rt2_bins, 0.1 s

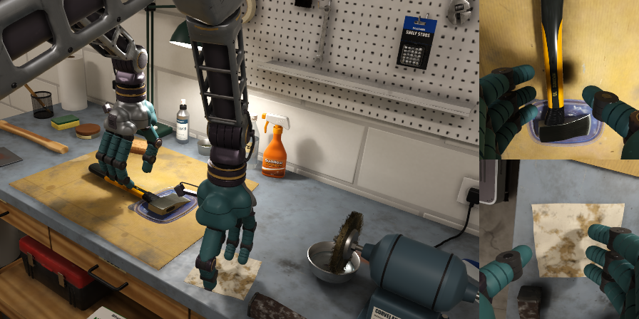R 718 -156 48, -1 1 -100, 97 23 -1, 87, tips 0 -59 232, 37 57 235, 0 56 235, -37 56 235. L 871 286 86, 0 0 -100, 100 -3 0, 74, tips 0 53 232, 37 -50 234, 0 -50 234, -37 -50 234. Camera -4 -649 755, 76 48 -44, 56 -83 6

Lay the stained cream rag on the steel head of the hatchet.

0 128 128 126 128 128 128 144 128 128 128 128 128 128 128 128 128 128 128 128 128 128 128 128 128 128 161 128 128 128 128 128 128 128 128 128 128 128 128
